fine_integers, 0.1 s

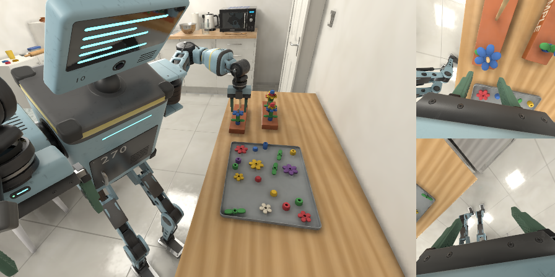R 419 -269 1145, 0 0 -100, 0 -100 0, 110. L 206 565 924, 1 0 -100, 87 50 1, 54. Base. Camera 713 -247 1429, -54 61 -58, 77 64 -5
41913,-26928,114544,31413,-3,11,11000,20581,56550,92433,15663,27128,67,5436,0,0,0

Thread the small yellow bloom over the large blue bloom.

41978,-26916,114508,31414,-4,2,11000,23644,52129,91634,15091,27508,-42,5436,-1,5,1
